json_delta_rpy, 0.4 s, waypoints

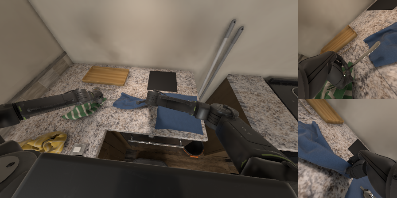R 510 42 967, 1 0 -100, 99 12 1, 0, tips 10 50 98, 19 47 105, 3 43 105, -10 40 102, -23 41 92. L 484 375 966, 0 0 -100, -99 -13 0, 0, tips 16 -33 89, 16 -46 91, 5 -38 53, -9 -36 47, -18 -35 43. Base. Head 6 54. Camera 126 10 1540, 58 6 -81, 10 -100 0

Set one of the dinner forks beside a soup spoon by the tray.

{"right": {"position": {"x": -0.8, "y": -1.6, "z": -1.2}, "thumb": {"thumb_x": 5.6, "thumb_y": 12.1, "thumb_z": -7.9}, "index": {"index_x": -2.0, "index_y": -16.8, "index_z": -7.3}, "middle": {"middle_x": 1.3, "middle_y": -6.9, "middle_z": -3.9}, "ring": {"ring_x": 0.0, "ring_y": -0.1, "ring_z": 0.0}, "little": {"little_x": 0.1, "little_y": 0.0, "little_z": 0.0}}, "left": {"position": {"x": 22.0, "y": 3.1, "z": 1.9}, "rotation": {"roll": 0.1, "pitch": -1.5, "yaw": -1.6}, "thumb": {"thumb_x": 1.6, "thumb_y": -10.0, "thumb_z": -5.1}, "index": {"index_x": 1.3, "index_y": 9.5, "index_z": -6.0}, "middle": {"middle_x": 0.0, "middle_y": 0.0, "middle_z": -0.1}, "ring": {"ring_x": -0.2, "ring_y": -0.1, "ring_z": -0.3}, "little": {"little_x": 0.6, "little_y": -0.2, "little_z": 0.7}}, "base": {"forward": 0.1, "left": 0.0, "turn_left": 0.0}}
